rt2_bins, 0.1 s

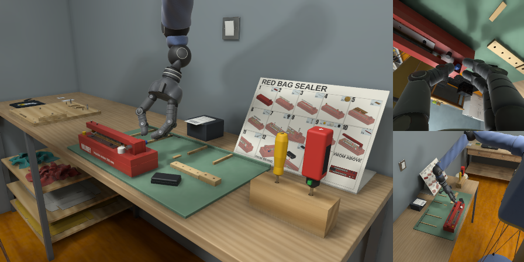R 644 -104 123, -49 -11 -86, 58 -78 -23, 17, tips 0 -20 176, 15 18 178, -15 20 178. Camera 261 -917 406, 54 79 -30, 82 -57 0

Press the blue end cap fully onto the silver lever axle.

0 128 128 128 128 128 128 227 128 128 128 128 128 128 128 128 128
